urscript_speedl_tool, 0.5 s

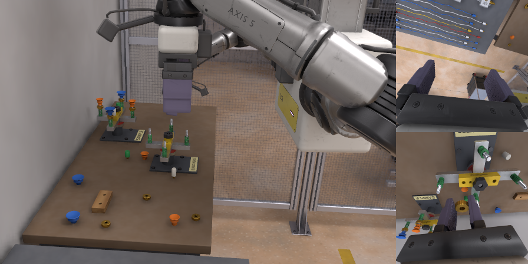R -74 546 1439, -17 98 -2, 9 -1 -100, 24. L -24 205 618, 0 100 0, -4 0 100, 94. Base. Camera 1592, 1 40 92, 100 -4 0

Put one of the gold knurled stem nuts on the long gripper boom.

speedl(in_tool([0.016, -0.094, 0.051, -0.05, 0.00, -0.30]), a=5) # right
rq_move(255) # right
speedl(in_tool([0.000, 0.000, 0.000, 0.00, 0.00, 0.00]), a=5) # left
rq_move(0) # left
set_base([0.000, 0.000, 0.000])
